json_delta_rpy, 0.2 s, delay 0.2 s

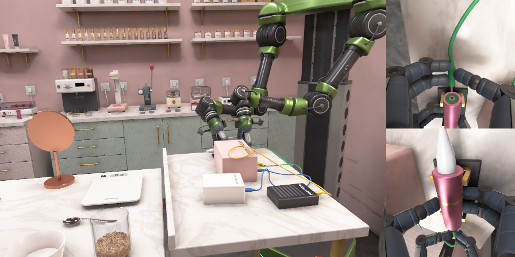R 574 -165 23, 4 41 -91, -54 -76 -37, 23, tips 0 -20 127, 12 20 130, -12 20 130. L 492 -114 26, -5 -1 -100, 66 75 -4, 4, tips 0 13 128, 12 -9 130, -12 -9 130. Base. Camera 1457 500 401, -70 -67 -24, -69 73 -3

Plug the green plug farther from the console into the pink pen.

{"right": {"grip": 0.07, "thumb": {"thumb_x": 0.0, "thumb_y": -0.5, "thumb_z": 1.7}, "index": {"index_x": 0.0, "index_y": -1.8, "index_z": -0.5}}, "left": {"position": {"x": 0.7, "y": -0.2, "z": 0.5}, "grip": 0.00}}
